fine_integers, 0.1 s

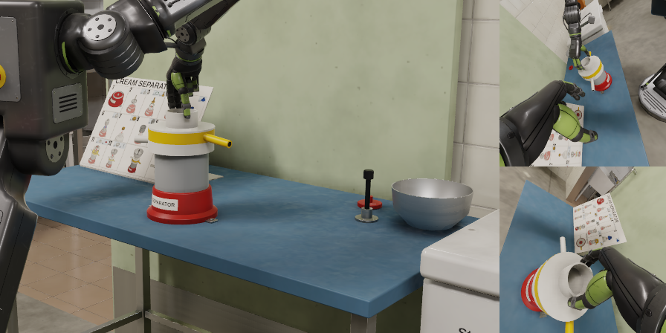R 450 -193 253, 4 -8 -100, 80 61 -1, 76, tips 15 0 124, 24 92 126, 6 92 126, -10 43 56, -22 42 51. L 493 141 395, -1 0 -100, 0 100 0, 78, tips 15 -1 125, 24 -94 126, 6 -94 126, -10 -40 66, -21 -39 60. Base. Camera -1216 -840 524, 94 27 -22, 28 -96 1
44967,-19269,25324,13595,27465,-816,7606,1537,50,12438,2360,9157,12552,641,9153,12562,-1008,4309,5573,-2227,4211,5078,49274,14130,39520,-21,-31266,-31,7806,1516,-57,12452,2407,-9355,12553,639,-9371,12552,-981,-4048,6572,-2143,-3903,5986,0,0,0

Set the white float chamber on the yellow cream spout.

44963,-19226,27021,13599,27473,-824,8747,1546,-532,12437,2360,9793,12548,640,9802,12560,-1008,4209,5973,-2227,4111,5378,49270,14112,39523,-22,-31275,-39,7821,1446,28,12454,2407,-9315,12593,640,-9354,12551,-990,-4087,6495,-2078,-3922,5924,-19,-10,0
